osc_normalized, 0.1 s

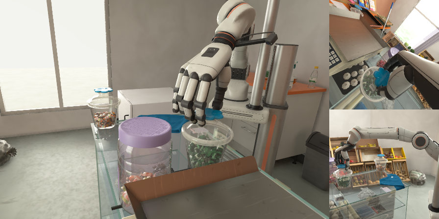R 77 832 191, 0 0 -100, 37 93 0, 50, tips 21 28 176, 29 99 178, 5 100 177, -18 95 173, -39 125 155. Camera -18 1387 391, 35 -88 -32, -92 -38 4

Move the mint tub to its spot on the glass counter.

[0.137, -0.042, 0.002, 0.017, -0.004, -0.004, 0.49, 0.000, 0.000, 0.000, 0.000, 0.000, 0.000, 0.000, 0.000, 0.000, 0.000, 0.000, 0.000, 0.000, 0.000, 0.000]
